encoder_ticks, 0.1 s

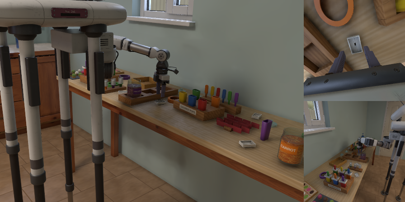R joints -62 105 92 125 79 81 -45, 629 -6 926, -1 1 -100, -31 -95 -1, 50. Torso joints 637. Base. Camera -494 -1172 1407, 64 70 -31, 75 -66 4
1345,3237,3098,3476,2948,2965,1540,50,637,0,0,2048

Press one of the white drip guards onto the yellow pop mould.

1345,3236,3097,3474,2947,2965,1544,50,637,0,0,2048
